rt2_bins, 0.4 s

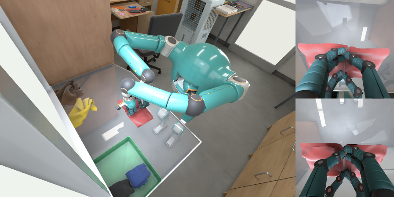R 423 -107 858, 7 -1 -100, 7 100 0, 0, tips 0 -7 146, 12 6 146, -12 6 148. L 506 -116 859, -8 0 -100, -8 -100 0, 0, tips 0 7 146, 12 -6 146, -12 -6 147. Base. Camera 814 228 1574, -50 -38 -78, -71 69 12

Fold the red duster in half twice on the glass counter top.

0 128 128 144 128 128 128 255 128 128 128 128 128 128 128 128 128 128 128 144 128 128 128 255 128 128 128 128 128 128 128 128 128 128 128 128
